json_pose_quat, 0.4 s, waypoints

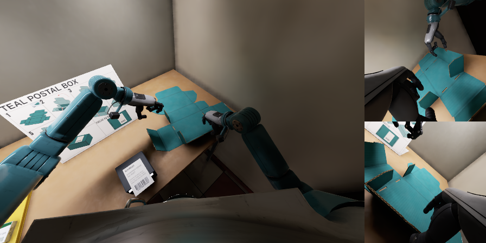R 434 -168 916, 6 3 -100, 91 40 7, 33, tips 15 14 124, 15 81 126, 6 43 74. L 484 95 981, 2 -6 -100, -33 94 -7, 27, tips 16 -18 106, 16 -76 107, 6 -44 74. Base. Head -6 54. Camera 121 -7 1415, 59 -6 -81, -10 -99 0
{"right": {"position": [0.434, -0.168, 0.916], "rotation": [0.016, 0.547, 0.836, 0.031], "gripper": 0.033, "thumb": [0.015, 0.014, 0.124], "index": [0.015, 0.081, 0.126], "middle": [0.006, 0.043, 0.074]}, "left": {"position": [0.484, 0.095, 0.981], "rotation": [0.004, -0.169, 0.985, -0.034], "gripper": 0.027, "thumb": [0.016, -0.018, 0.106], "index": [0.016, -0.076, 0.107], "middle": [0.006, -0.044, 0.074]}, "base": [0.000, 0.000, 0.000], "head": [-0.101, 0.941]}

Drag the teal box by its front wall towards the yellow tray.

{"right": {"position": [0.433, -0.168, 0.907], "rotation": [0.017, 0.547, 0.836, 0.030], "thumb": [0.015, 0.015, 0.124], "index": [0.015, 0.079, 0.126], "middle": [0.006, 0.044, 0.075]}, "left": {"thumb": [0.016, -0.017, 0.106], "index": [0.016, -0.075, 0.108], "middle": [0.006, -0.043, 0.074]}}
